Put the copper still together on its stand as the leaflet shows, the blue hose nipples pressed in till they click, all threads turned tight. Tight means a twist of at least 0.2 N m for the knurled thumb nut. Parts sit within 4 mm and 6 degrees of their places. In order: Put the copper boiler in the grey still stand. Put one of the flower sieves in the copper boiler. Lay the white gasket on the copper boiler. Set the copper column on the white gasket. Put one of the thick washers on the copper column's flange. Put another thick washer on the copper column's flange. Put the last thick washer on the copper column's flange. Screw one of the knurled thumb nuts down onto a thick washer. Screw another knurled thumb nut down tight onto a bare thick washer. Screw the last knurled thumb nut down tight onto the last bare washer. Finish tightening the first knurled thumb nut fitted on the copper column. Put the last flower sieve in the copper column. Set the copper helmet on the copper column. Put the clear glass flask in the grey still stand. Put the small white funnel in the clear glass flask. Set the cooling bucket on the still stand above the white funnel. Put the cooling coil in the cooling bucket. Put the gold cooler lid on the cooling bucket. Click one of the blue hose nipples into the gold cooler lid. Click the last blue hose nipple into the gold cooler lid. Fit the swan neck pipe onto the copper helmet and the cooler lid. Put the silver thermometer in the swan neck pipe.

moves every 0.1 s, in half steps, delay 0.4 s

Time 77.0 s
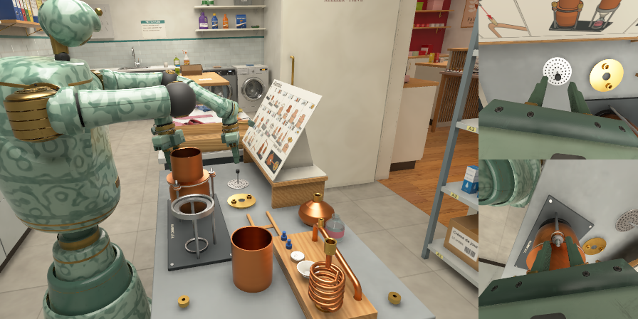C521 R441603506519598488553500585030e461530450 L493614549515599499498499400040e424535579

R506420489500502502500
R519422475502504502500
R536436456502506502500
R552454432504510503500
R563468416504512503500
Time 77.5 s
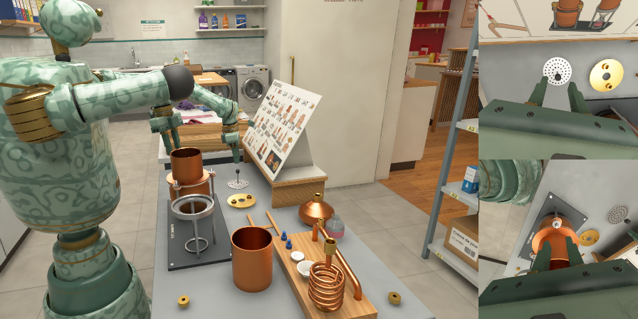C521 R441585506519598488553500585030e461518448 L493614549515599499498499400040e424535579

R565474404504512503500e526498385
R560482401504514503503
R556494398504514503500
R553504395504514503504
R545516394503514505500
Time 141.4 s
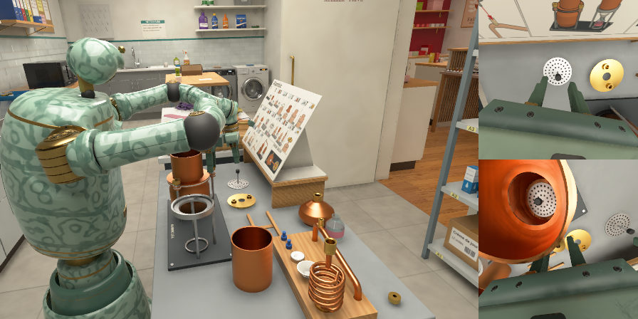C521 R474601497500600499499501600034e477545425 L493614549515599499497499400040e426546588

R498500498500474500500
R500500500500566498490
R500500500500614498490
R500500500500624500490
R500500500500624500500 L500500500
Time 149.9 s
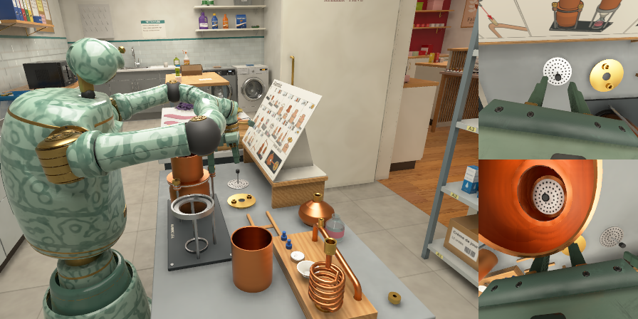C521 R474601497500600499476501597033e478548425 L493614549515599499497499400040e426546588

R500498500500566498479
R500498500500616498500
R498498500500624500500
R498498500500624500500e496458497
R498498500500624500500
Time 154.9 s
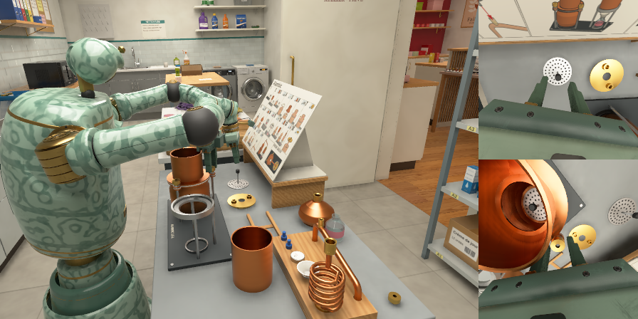C521 R474602497501600499521501598034e477543426 L493614549515599499498499400040e426546588

R500498500500392500492
R498500500500476500500
R498500500500566500485e500480498
R498500500500614500500
R500500500500624500500
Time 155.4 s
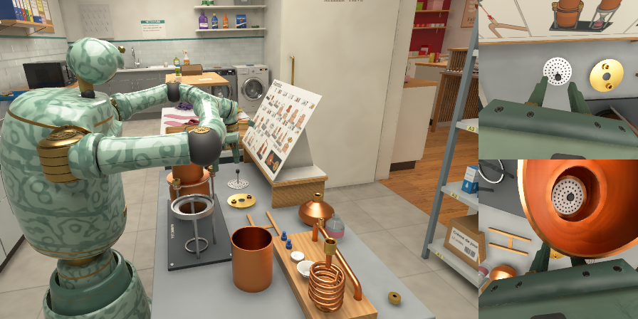C521 R474602497501600499422501562031e478555426 L493614549515599499497499400040e426546588

R500500500500624500500
R500498500500624500500
R500498500500624500500
R500498500500614500500
R500498500498572500500
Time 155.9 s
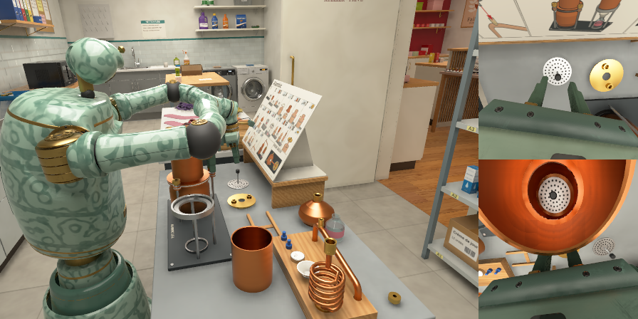C521 R474602497500600500477501597026e478551425 L493614549515599499497499400040e426546588

R500498500498528500500
hold
hold
R500498500500450500510
R500498500500400500507
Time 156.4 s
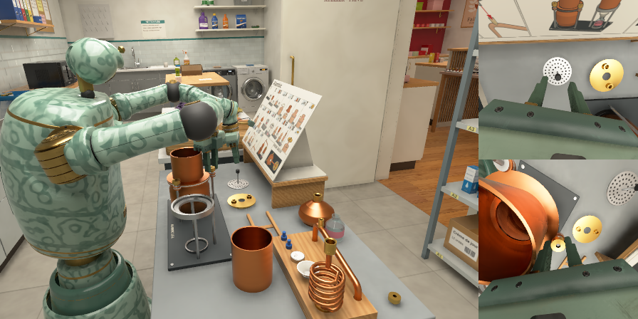C521 R473602496500600499561500580026e476539425 L493614549515599499497499400040e426546588

R498498500500378500500
R498500500500376500500
R498500500500376500500
R500500500500378500500
R498500500500376500500
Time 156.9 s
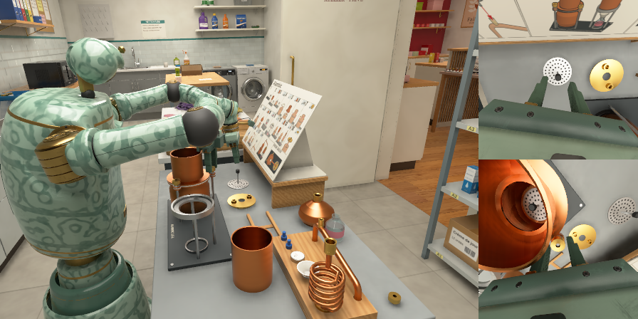C521 R474601497500600499521501598033e477543425 L493614549515599499497499400040e426546588

R498500500500394500492
R498500500500476500500
R500500500500566498490
R498500500500616498490e499460492
R498500500500622500490
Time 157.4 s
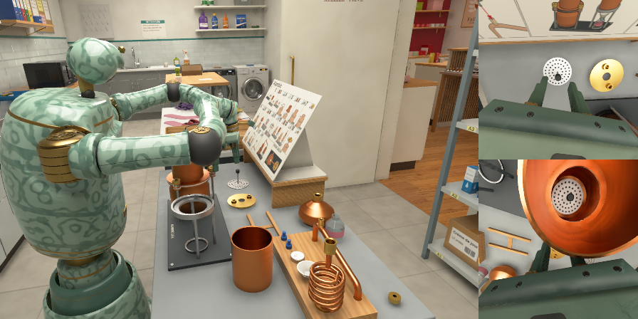C521 R474602497500600499422501562029e478555426 L493614549515599499497499400040e426546588

R498500500500624500500
R498500500500624500500
R498498500500624500500
R498498500500608500510
R498498500500524500503
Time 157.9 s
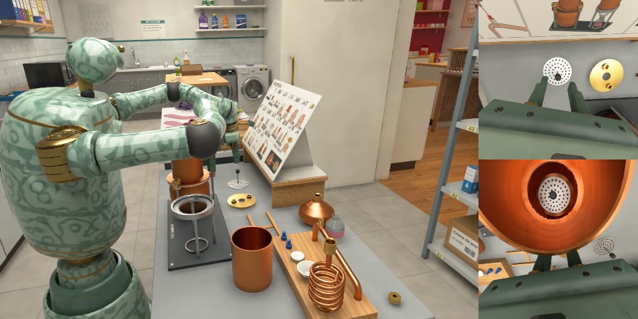C521 R474602497501600499477501597026e478551425 L493614549515599499497499400040e426546588

R500498500500434500497
R500500498500386500500
R500500498500376500500
R498498500500376500500
R498498500500378500500
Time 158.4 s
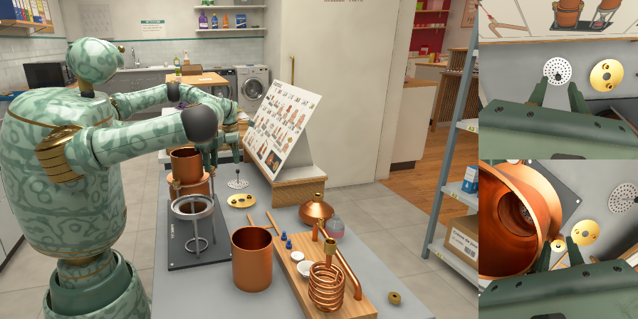C521 R473602497501600499541500591029e477541425 L493614549515599499498499400040e426546588

R500500500500378500500
R500500500500394500492
R498500500500476500500
R498500500500566498486
R498500500500614498500e501460496
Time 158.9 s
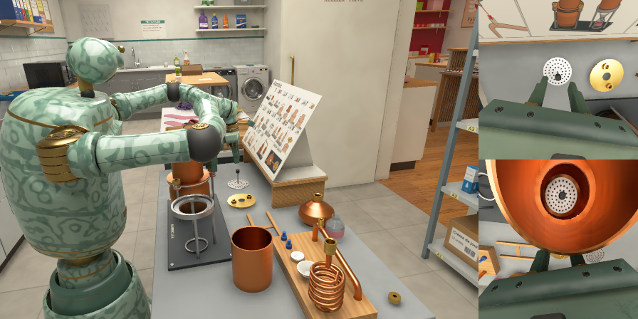C521 R473601496500600499437501577033e478553425 L493614549515599499497499400040e426546588

R500500500500624500500
R500498500500624500500
R500498500500626500500
R500498500500624500500
R500498500500608500510
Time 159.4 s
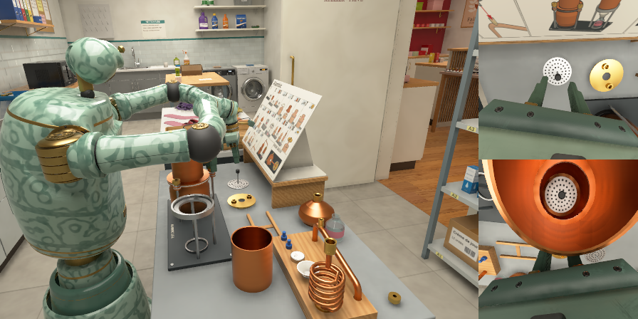C521 R474602497501600500455501589026e478553425 L493614549515599499497499400040e426546588

R500498500500524500503
R500498500498434500497
R498500498498386500500
R498500500500378500500
R498500500500376500500
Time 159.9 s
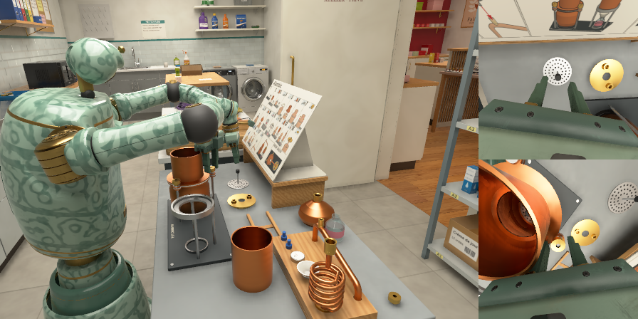C521 R474602497501600500552500585036e477541425 L493614549515599499498499400040e426546588

R498500500500378500500
R498500500500378500500
R498498500500392500492
R500498500500476500500
R500500500500566500479
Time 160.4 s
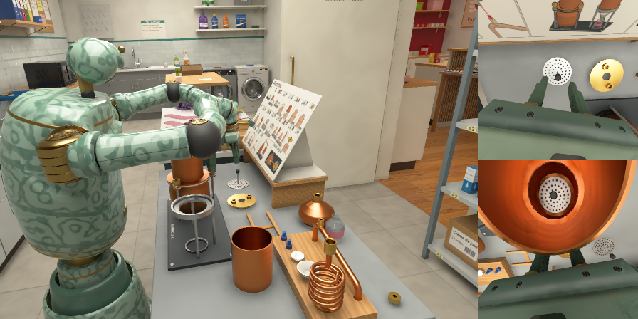C521 R474602497501600499455501590033e478550425 L493614549515599499497499400040e426546588

R500500500500614500500e499462492
R500500500500624500500
R500500500500626500500
R500500500500624498500
R500500500500624498500
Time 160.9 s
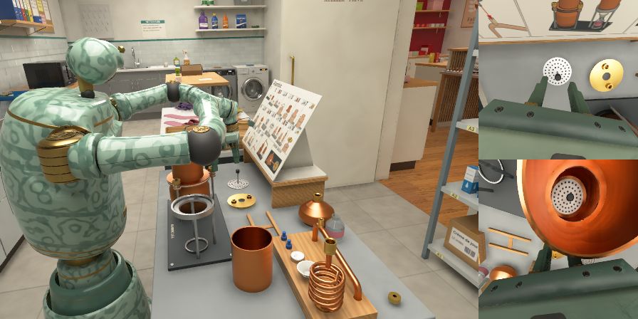C521 R474602497501600499436501577026e478555426 L493614549515599499497499400040e426546588

R500500500500616500500
R500500500500572500500
R500500500500528500500
hold
hold
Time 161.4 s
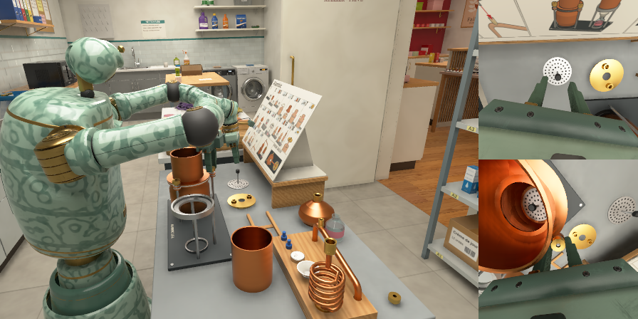C521 R473602496501600499542500591026e477543425 L493614549515599499497499400040e426546588

R500498500500450500510
R500498500500400500507
R498500500500378500500
R498500500500378500500
R498500500498378500500
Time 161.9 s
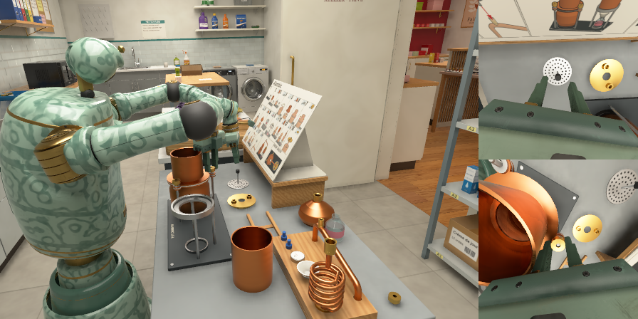C521 R473602496501600499559500581026e476539425 L493614549515599499497499400040e426546588

R498500500500378500500
R498500500500376500500
R500500498500392500492
R500500500500474500500
R498498500500562500481
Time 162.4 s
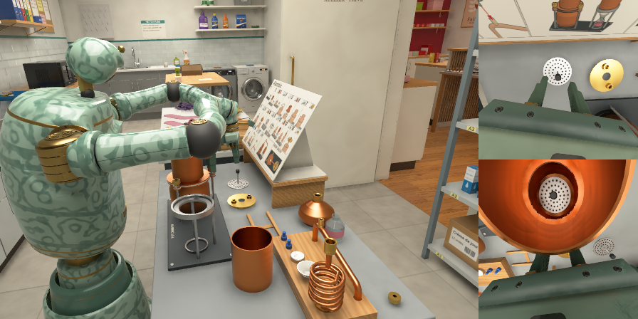C521 R474602497501600499455501590033e478550425 L493614549515599499497499400040e426546588

R500498500500610498500
R500498500500618498500e499456494
R500498500500620500500
R498498500500618500500
R498498500500618500500
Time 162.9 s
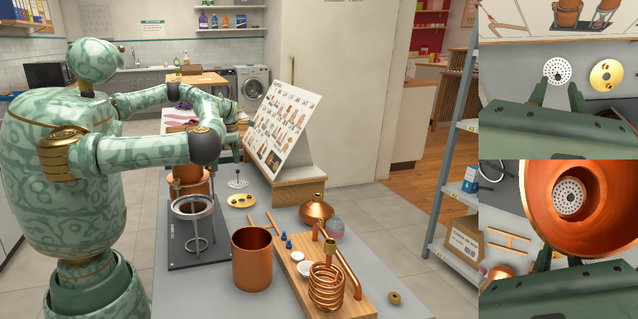C521 R474602497500600499435501576026e478555426 L493614549515599499497499400040e426546588

R498498500500612500500
R500498500500584500500
R500498500500548500500
R500498500500520500500
hold
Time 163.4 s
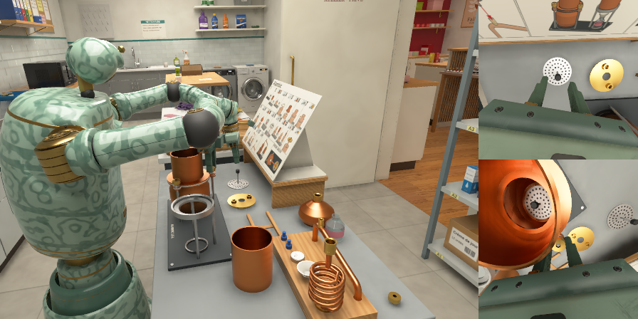C521 R473602497500600499533500594027e477544425 L493614549515599499497499400040e426546588

hold
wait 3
R498498500500452500510
R498498500500402500508
R498498500500380500500
R500500500500378500500
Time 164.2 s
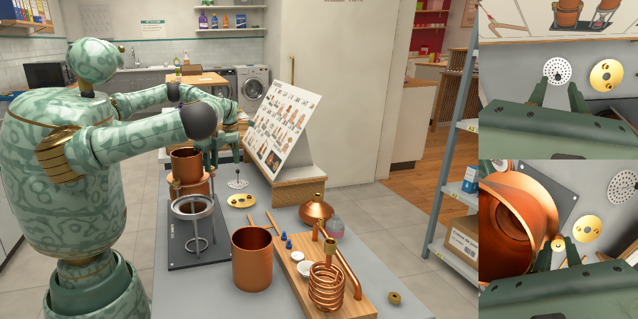C521 R474602496500600499560500580026e476539425 L493614549515599499497499400040e426546588

R500500500500376500500
R498500500500378500500
R498500500500378500500
R498500500500394500492
R498500500500472500500
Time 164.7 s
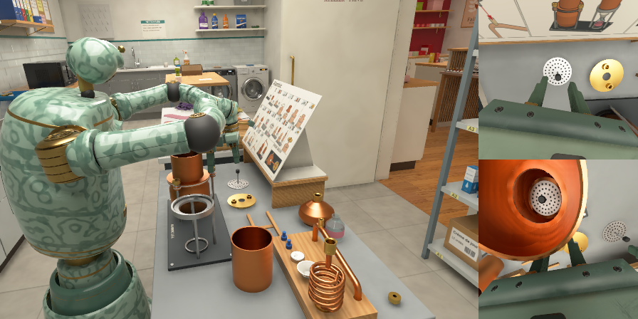C521 R474601497500600499487501599034e478548425 L493614549515599499497499400040e426546588

R498500498500558498486
R498498498500606498500e501464496
R500498500500616500500
R500498500500616500500
R500498500500610500500
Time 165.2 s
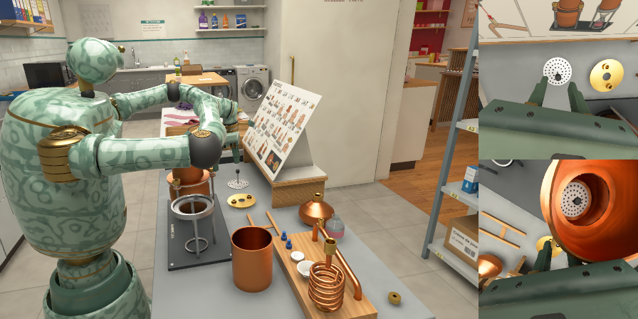C521 R474602497500600499417501556026e478557426 L493614549515599499497499400040e426546588

R498498500500580498500
R500498500500546500500
R500498500500520500500
hold
hold
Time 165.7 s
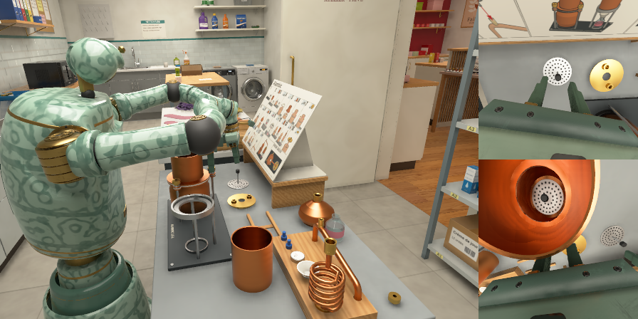C521 R474602497500600499499501600027e478547425 L493614549515599499497499400040e426546588

hold
hold
hold
hold
R500498500500502500510
R500498500500502500508
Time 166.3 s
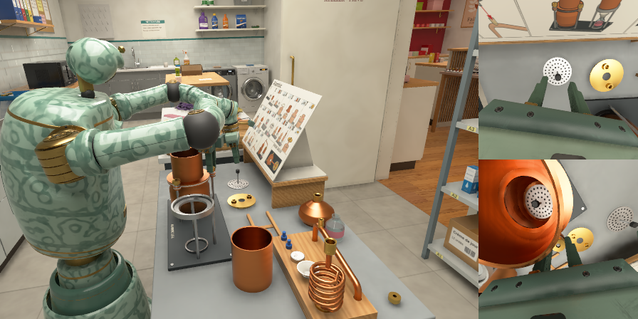C521 R474602496501600499520500598026e477544425 L493614549515599499497499400040e426546588

hold
R498498500
R498490500
R498474500
R498456500
R496442499
R498434498
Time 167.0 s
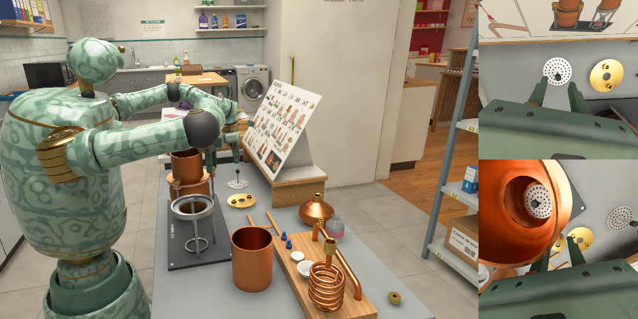C521 R474602497500600499520500598034e477544425 L493614549515599499497499400040e426546588

R501430496
R510432490498500500500
R522444479498502498500
R529462473498504498500
R529480471498506500500
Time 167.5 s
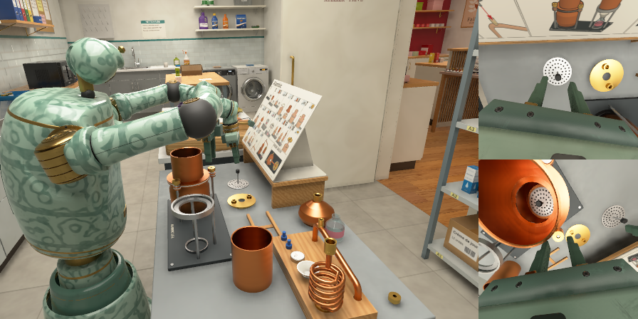C521 R474590496501600500520500598034e476536425 L493614549515599499497499400040e426546588

R522492479498504500500
R510498490
hold
hold
hold
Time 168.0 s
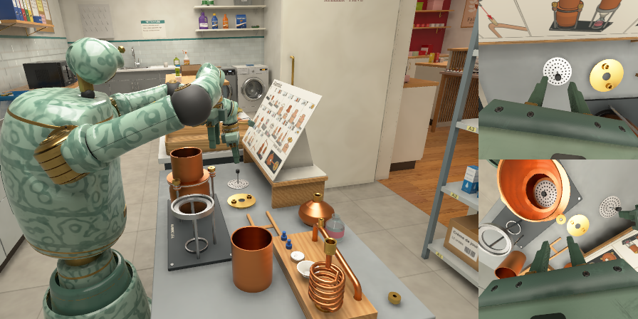C521 R479578491502600498523501597034e474529421 L493614549515599499497499400040e426546588

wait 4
R498498498500502500500 L501498496 B500499502
L501498494500502500500 B501498505
R497498495500502500500 L503498492 B501496507
R497500493500504500500 L503500492500504500500 B502495509
R496500489500506500500 L504500490500506500500 B502494512
R493498491500506500500 L506498489500506500500 B502492514
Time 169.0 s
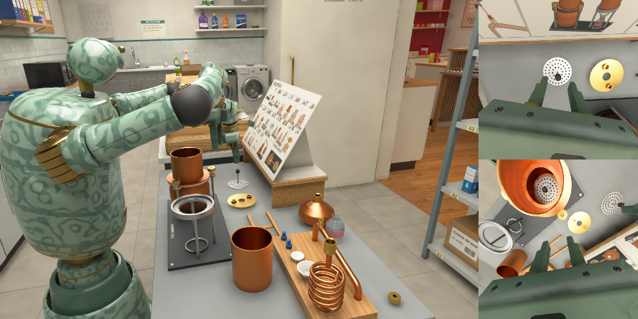C521 R480578490502600498524502597034e474529420 L493614549515599499498499400040e426546588

R493498491500506500500 L509498485500506500500 B503491516
R494498487500506500500 L509498483500506500500 B503491517
R496500487500506500500 L509500485500508500500 B503490519
R492500486500508500500 L509500483500508500500 B504489521
R493498484500510500500 L510498479500508498500 B504488522
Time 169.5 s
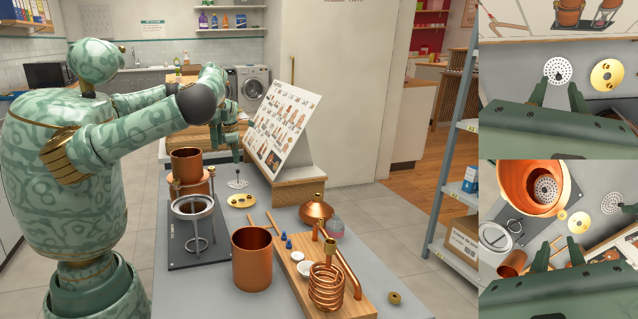C521 R480578490502600498524502597034e477528420 L493614549515599498498499400040e424547586

R495500485500510500500 L512498480500508500500 B504488523
R493498484500508500500 L512498480500510500500 B504487524
R491498484500508500500 L512498480500510500500 B505487525
R493498483500510500500 L512500480500510500500 B505487524
R493498484500510500500 L512498480500510500500 B504487524
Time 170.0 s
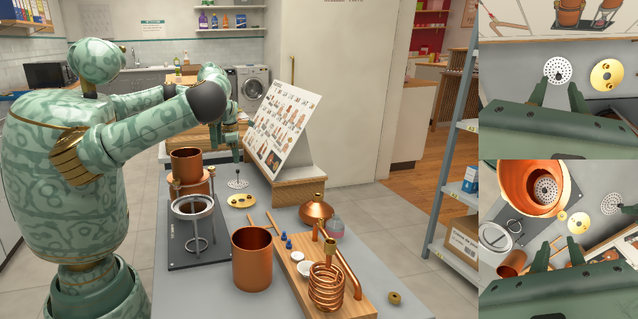C521 R480578491502600498524501597034e483527420 L493614549515599498498499400040e422547583

R493500484500510500500 L512500480500510500500 B504487525
R491500484498510500500 L510498477500508498500 B504487525
R495500485498508500500 L512498480500508498500 B504487524
R495498485500508500500 L511498482500508500500 B504488522
R493498484500508500500 L509498483500508500500 B504489521
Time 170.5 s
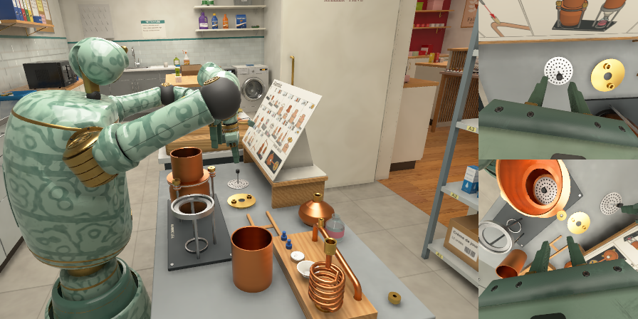C521 R480578491502600498523501597034e491526421 L493614550514599498498499400040e420548578

R492498486500508500500 L509500483500508500500 B504489520
R494498489500506500500 L509500485500508500500 B503490518
R496498489500506500500 L509498485500506500500 B503491516
R493500491500506500500 L504498487500506500500 B503493514
R495500493 L504498490 B502494513
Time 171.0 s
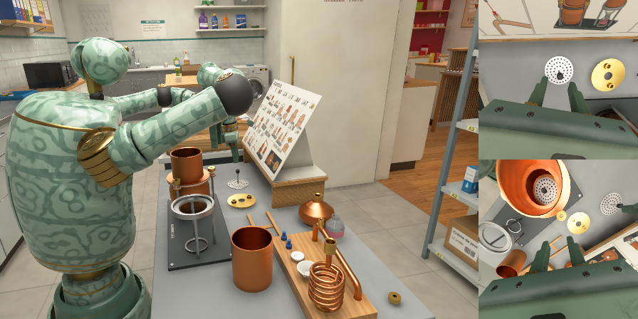C521 R480578491502600498523501597034e498524423 L492614550515599499499499400040e418549575

R497500493500504500500 L503500492500504500500 B502495510
R497498493 L503498494 B501495508
R497498495 L503498494 B501497505
B500498503
hold
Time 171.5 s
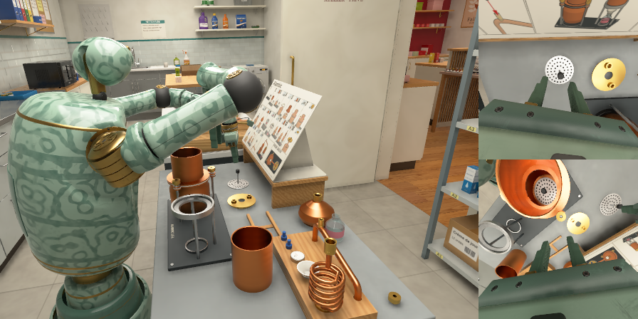C521 R480578492502600498522501597034e503523425 L492614550515599499499499400040e416549572

hold
hold
L500500500
hold
hold
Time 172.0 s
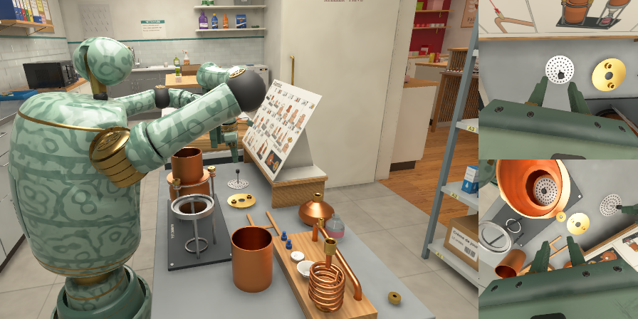C521 R480578492502600498522501598034e504523425 L492614550515599499499499400040e416549571

hold
R513498484500504500500
R532498467498508498500
R554500446498510498500
R568504433496510497500
R580506423495512495500
R585508421495512495503
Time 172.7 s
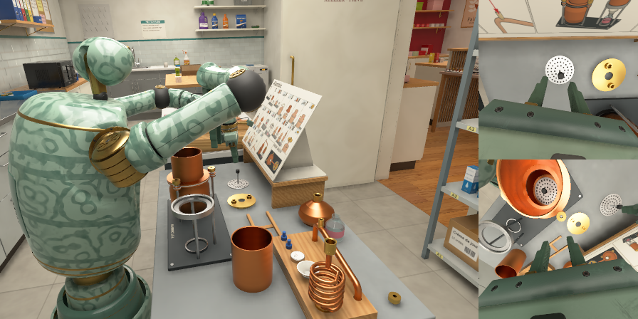C521 R481578491502600498523501597034e505523424 L492614550515599499499499400040e416549571

R585508421495512495500
R585512419495514493500
R585512421495514493500
R585514419495512493500
R587518420495512493500
